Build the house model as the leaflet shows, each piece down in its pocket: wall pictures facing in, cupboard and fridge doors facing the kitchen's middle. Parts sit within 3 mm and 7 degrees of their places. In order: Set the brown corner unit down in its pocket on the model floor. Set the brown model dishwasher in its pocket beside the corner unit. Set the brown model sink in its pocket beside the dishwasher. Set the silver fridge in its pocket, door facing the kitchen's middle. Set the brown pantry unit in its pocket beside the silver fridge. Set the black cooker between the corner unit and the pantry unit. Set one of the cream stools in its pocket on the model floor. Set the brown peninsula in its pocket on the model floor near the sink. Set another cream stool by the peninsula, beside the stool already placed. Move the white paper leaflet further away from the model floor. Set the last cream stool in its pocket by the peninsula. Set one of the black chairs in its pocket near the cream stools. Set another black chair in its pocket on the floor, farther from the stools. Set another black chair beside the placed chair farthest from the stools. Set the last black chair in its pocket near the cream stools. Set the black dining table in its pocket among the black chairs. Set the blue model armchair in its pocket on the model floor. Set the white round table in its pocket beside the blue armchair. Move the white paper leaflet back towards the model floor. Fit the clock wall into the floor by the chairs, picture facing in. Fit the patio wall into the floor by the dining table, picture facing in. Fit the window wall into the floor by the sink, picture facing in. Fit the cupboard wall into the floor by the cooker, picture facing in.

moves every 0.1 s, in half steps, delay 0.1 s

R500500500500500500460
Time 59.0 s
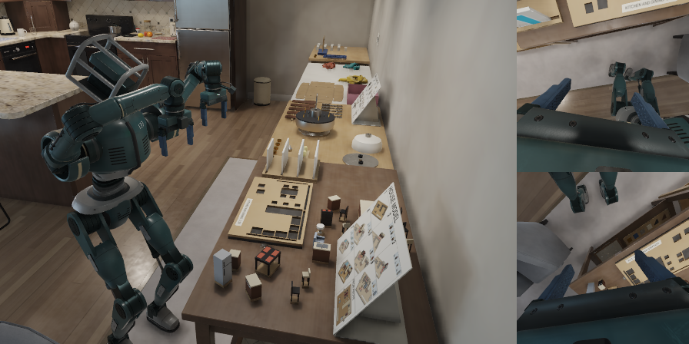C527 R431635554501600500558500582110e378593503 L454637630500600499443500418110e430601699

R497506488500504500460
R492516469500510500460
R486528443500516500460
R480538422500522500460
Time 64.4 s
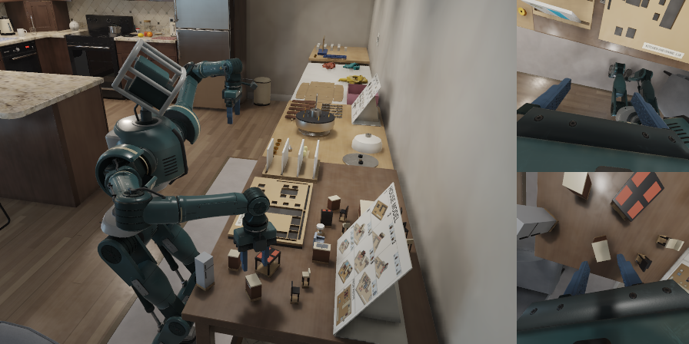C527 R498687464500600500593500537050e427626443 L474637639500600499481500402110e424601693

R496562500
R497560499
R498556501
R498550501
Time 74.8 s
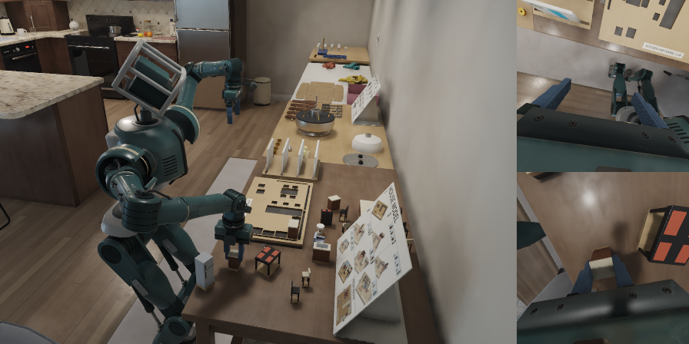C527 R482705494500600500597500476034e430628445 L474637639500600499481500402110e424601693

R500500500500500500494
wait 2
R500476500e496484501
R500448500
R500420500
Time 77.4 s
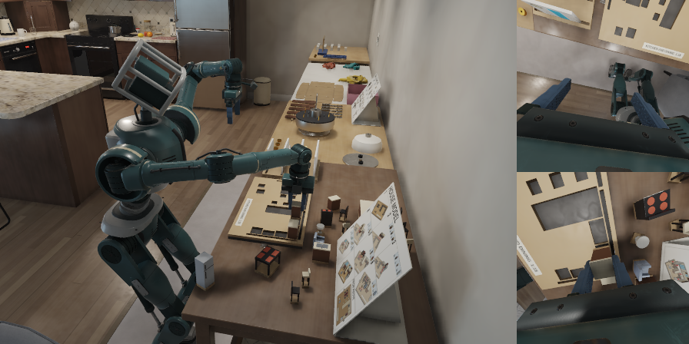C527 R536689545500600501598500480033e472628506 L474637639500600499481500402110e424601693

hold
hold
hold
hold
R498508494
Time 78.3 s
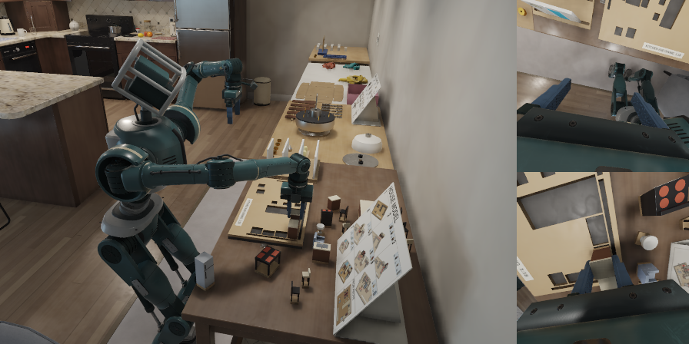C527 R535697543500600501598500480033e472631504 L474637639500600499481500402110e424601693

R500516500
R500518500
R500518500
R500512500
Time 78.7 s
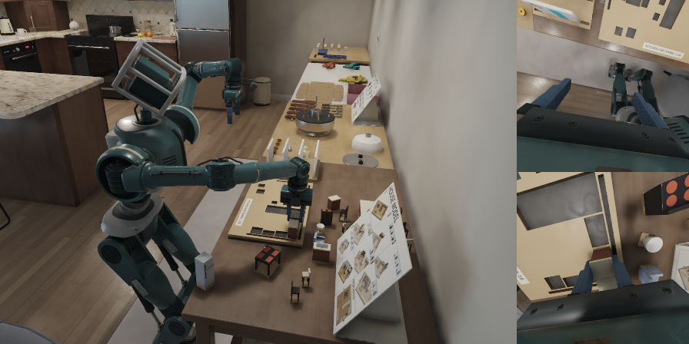C527 R535701543500600501598500480033e473633504 L474637639500600499481500402110e424601693

hold
hold
R500502500500500500512
hold
hold
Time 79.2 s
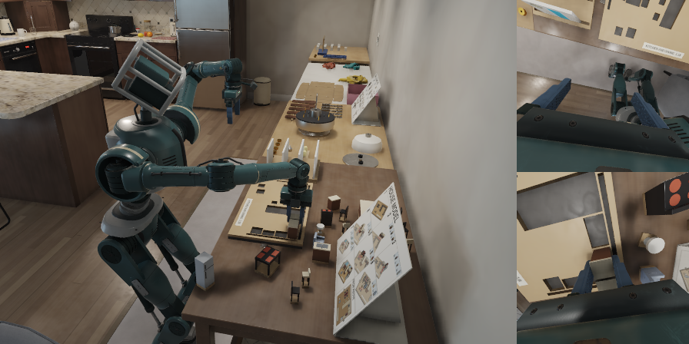C527 R535702543500600500598500480035e473634504 L474637639500600499481500402110e424601693

hold
hold
hold
R500474500500500500505
R502446499500502500500
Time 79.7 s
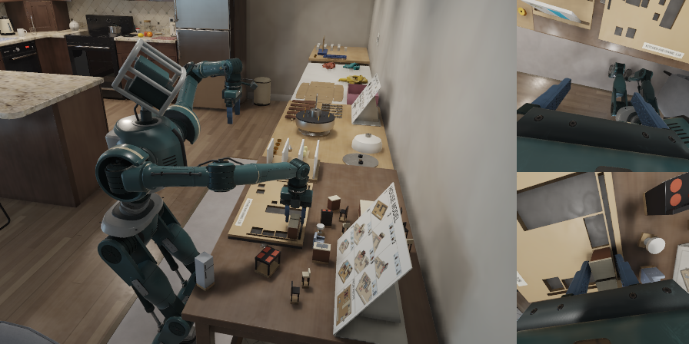C527 R535702543500600500598500480045e473634504 L474637639500600499481500402110e424601693

R503418497499506498500
R505410490499512498500
R511428468500538494500
R519460445499566487500
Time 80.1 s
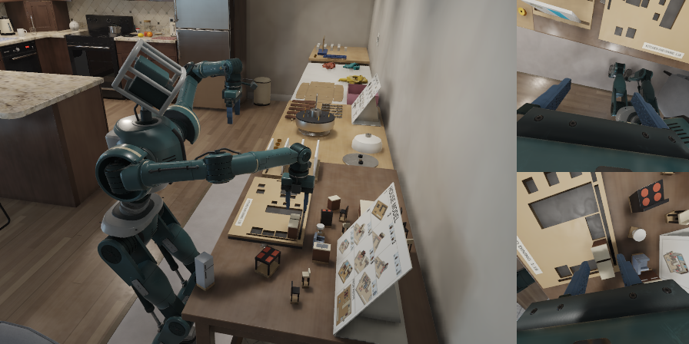C527 R536687542501600500597499475050e472626503 L474637639500600499481500402110e424601693

R525486432500578485500e486474458
R527496431504580483500
R525500432507582484500
R525500432509582484500
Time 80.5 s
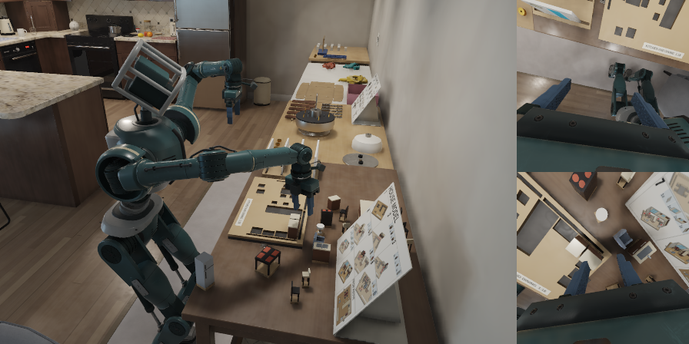C527 R541682528513599498566490425050e469621495 L474637639500600499481499402110e424601693

R525500432512580482500
R527500431513580480500
R526502434514578482500
R525508439515572483500
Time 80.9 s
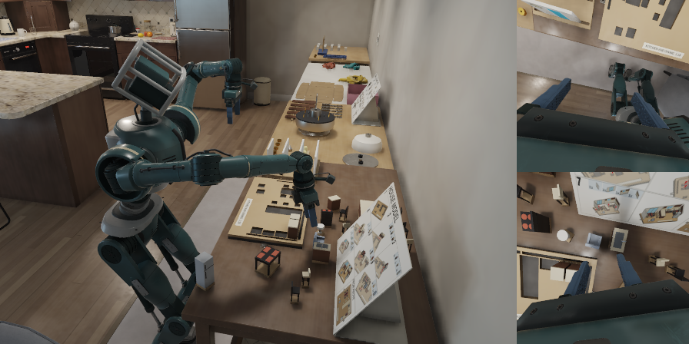C527 R546682513524597495511493401050e465619486 L474637639500600499481499402110e424601693

R520524458512550487500
R513538478506526493500
R506530493
R502512499500502500500
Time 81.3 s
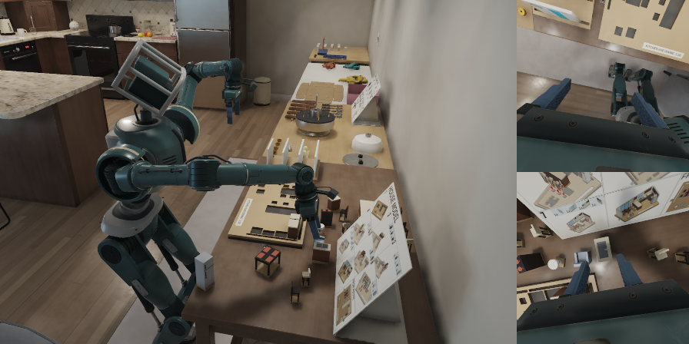C527 R549687505530595494480500402050e464621482 L474637639500600499481500402110e424601693

R500500500
hold
hold
hold
R506522498
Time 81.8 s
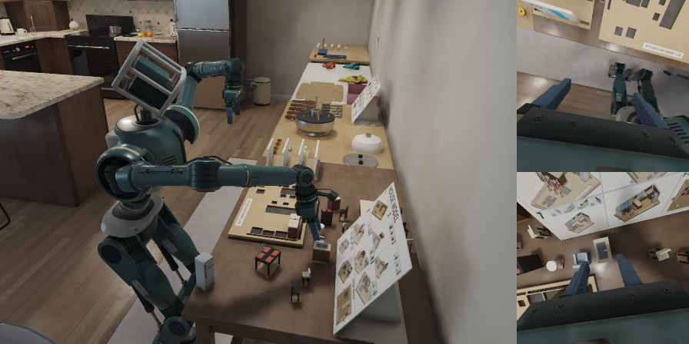C527 R550688505530595494480500402050e465622482 L474637639500600499481500402110e424601693

R514544497
R517558495
R517556495
R516554496
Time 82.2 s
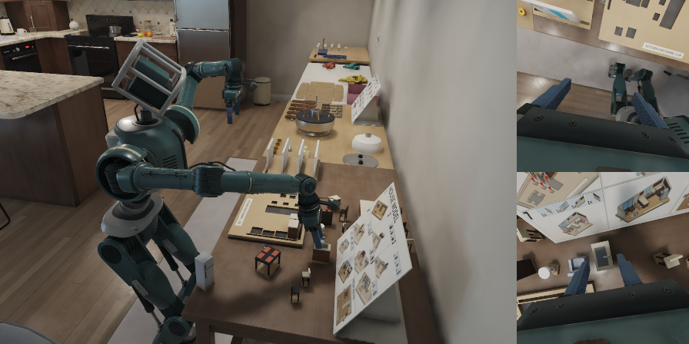C527 R552697504530595494480500402050e467627484 L474637639500600499481500402110e424601693

R514548497
R510530498
hold
hold
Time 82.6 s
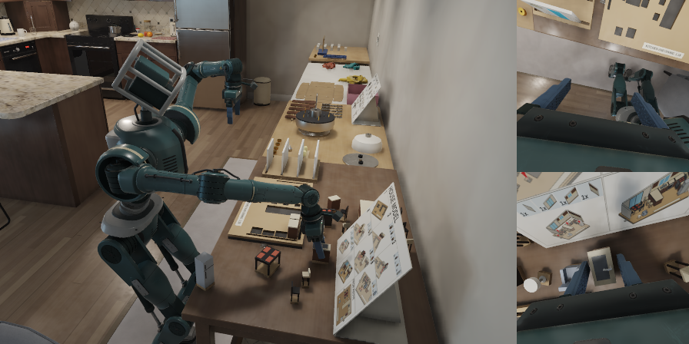C527 R555705504530595494480500402050e469634487 L474637639500600499481500402110e424601693

hold
hold
R500500500500500500494
hold
R500500500502500499494
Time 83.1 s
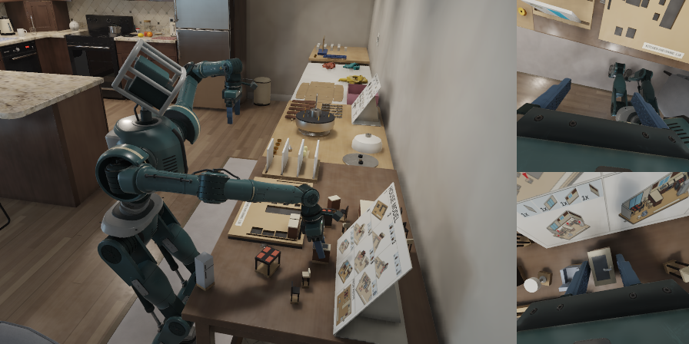C527 R555705504530595493480500402044e469634487 L474637639500600499481500402110e424601693

R500500500500500500494
R500500500500500500494
R500500500500500500494
R500500500500500500494
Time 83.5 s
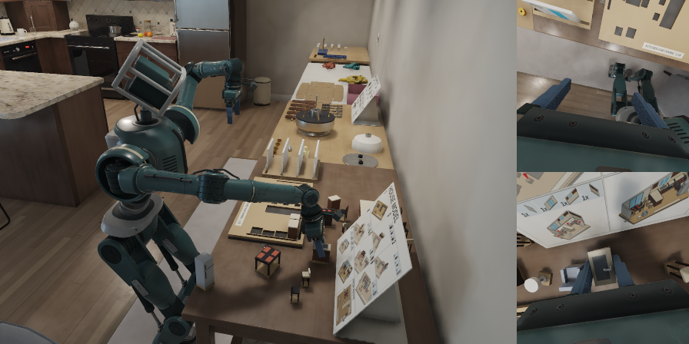C527 R555705504530595494480500402034e469634487 L474637639500600499481500402110e424601693

hold
hold
R500500500500500500494
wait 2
R500476500
R500450500
R500422500e493454498
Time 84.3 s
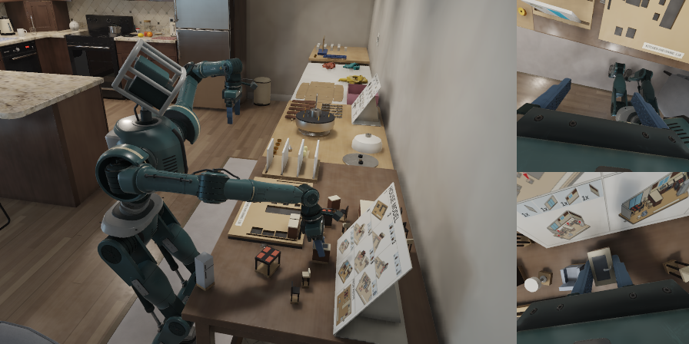C527 R555703504530595494480500402033e469633487 L474637639500600499481500402110e424601693

R499408503
R497398510501492502500
R492404523500482504500
R485430549497460508500
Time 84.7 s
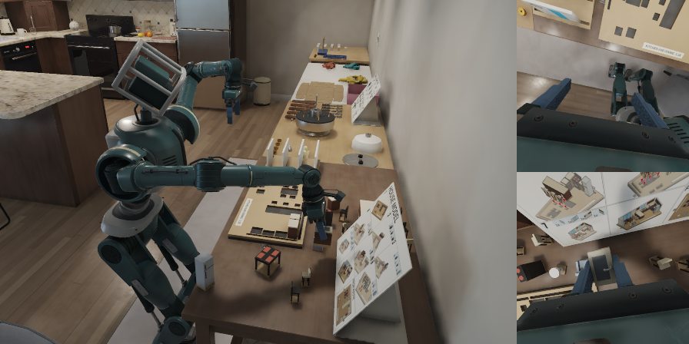C527 R554685505530595495482500402033e467623487 L474637639500600499481500402110e424601693

R477462573497438510500
R473486586497428510500
R472498588499426509500
R472502588500424506500
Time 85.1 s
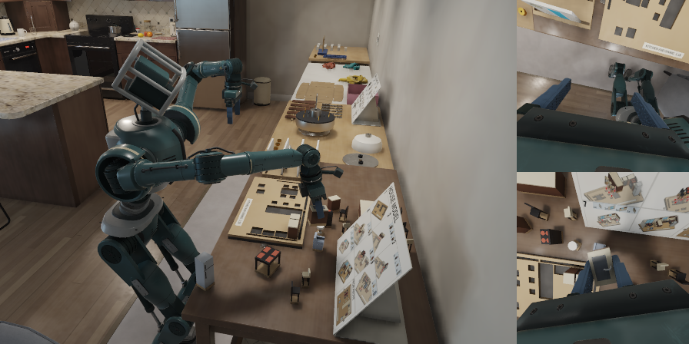C527 R550675518524597503521498402033e467620490 L474637639500600499481500402110e424601693

R474500587503424503500
R472500586504426500500
R472500586506426500500
R472502588507424497500
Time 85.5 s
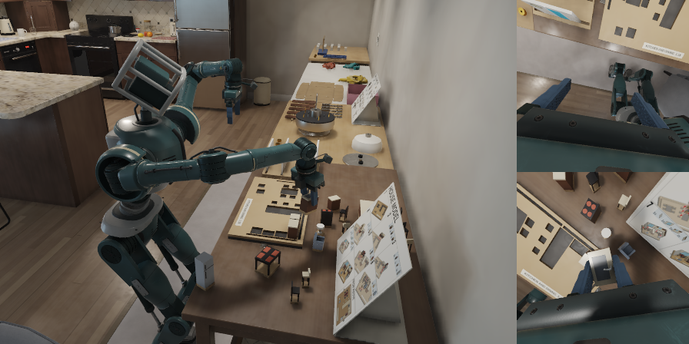C527 R545675537516597516569500427033e469622495 L474637639500600499481500402110e424601693

R473506586509428494500
R478528569509442494500
R484550547509458494500
R492562524505478496500
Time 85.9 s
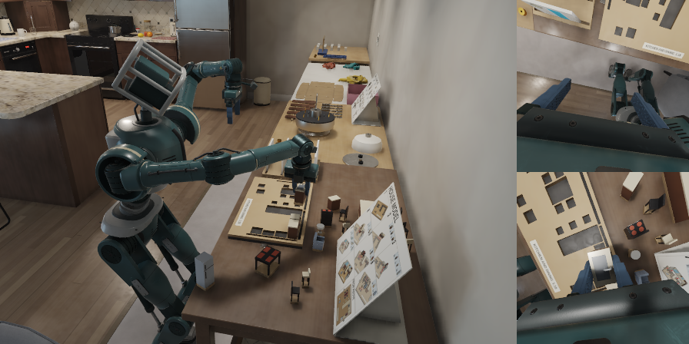C527 R540677554508596527595501470033e471626501 L474637639500600499481500402110e424601693

R497560510502492499500e503526501
R499554503e503524503
R500548500e499520498
R501528497
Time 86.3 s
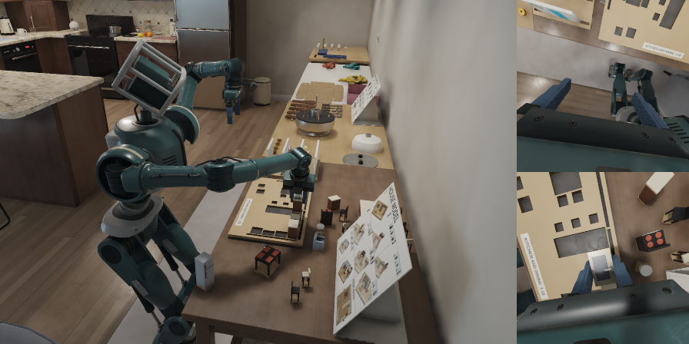C527 R539690558506595530598500480033e472633501 L474637639500600499481500402110e424601693

R501510497
hold
hold
hold
R499508496
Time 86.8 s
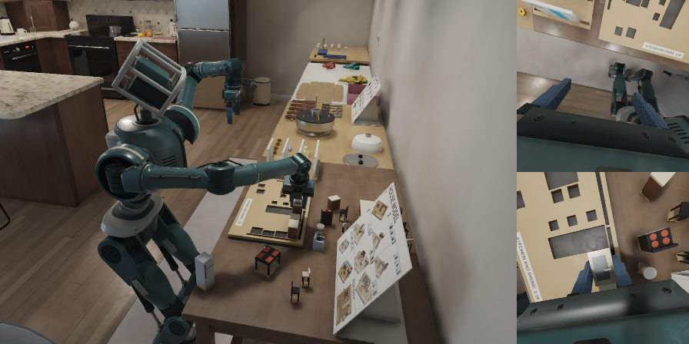C527 R539694557506595530598500480033e472634501 L474637639500600499481500402110e424601693

R495518493499502498500
R494522491
R496520495500502500500
R499518498
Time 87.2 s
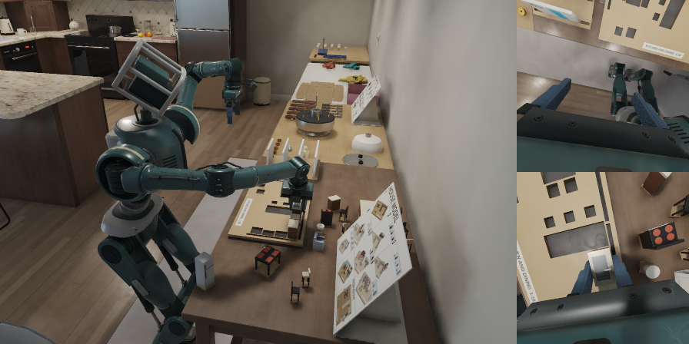C527 R538697556507595529598499479033e472635499 L474637639500600499481500402110e424601693

R500518500
R500518500
R500518500
R500516500
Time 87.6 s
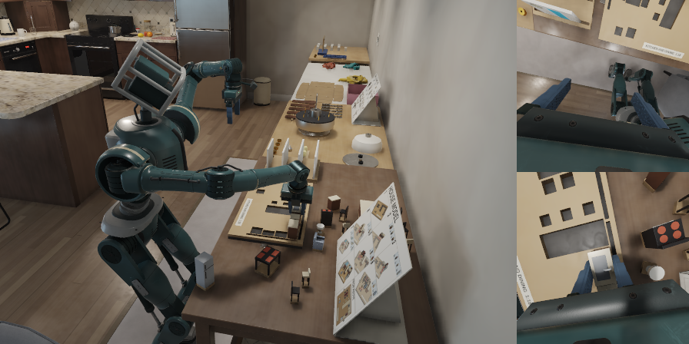C527 R538701556507595529598500479033e472637499 L474637639501600499481500402110e424601693

hold
R500502500
hold
hold
R500502500500500500512
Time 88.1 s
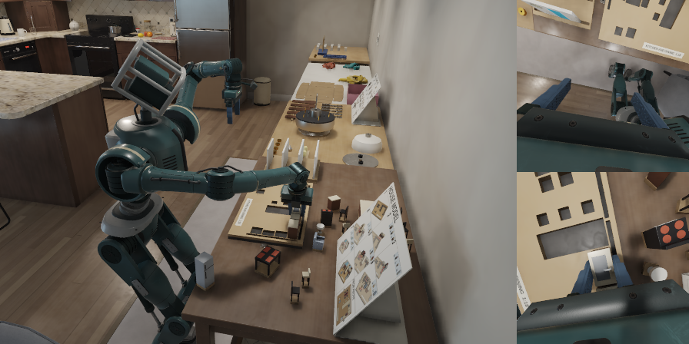C527 R538702556507595529598500479033e472638499 L474637639500600499481500402110e424601693

hold
hold
hold
hold
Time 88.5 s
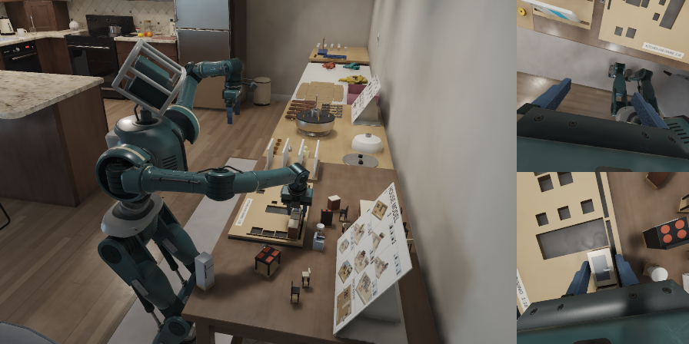C527 R538702556507595529598500479045e472638499 L474637639500600499481500402110e424601693

hold
R499476492500500500509
R496450484
R491426478498502501500
R478420472
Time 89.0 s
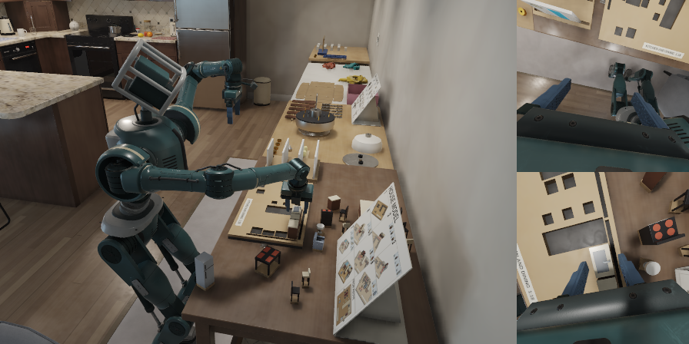C527 R538697554507595530598499478054e472636497 L474637639500600499481500402110e424601693

R457436450495506504500
R432462426493512505500
R420480411491514506500
R415484409492514507500e444464406
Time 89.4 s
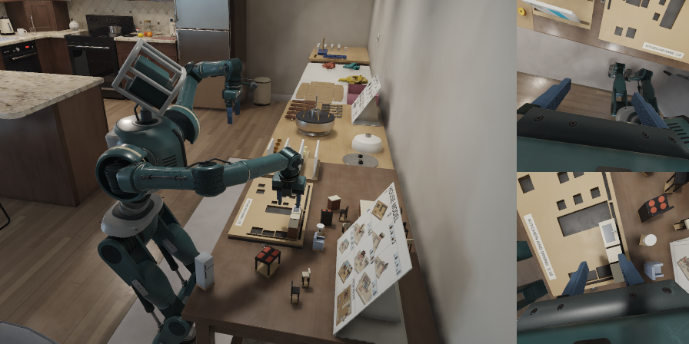C527 R527684542507596525596500472054e467626484 L474637639500600499481499402110e424601693

R415488409490514508500
R415488409490514508500
R416490406490514506500
R416488406490514506500
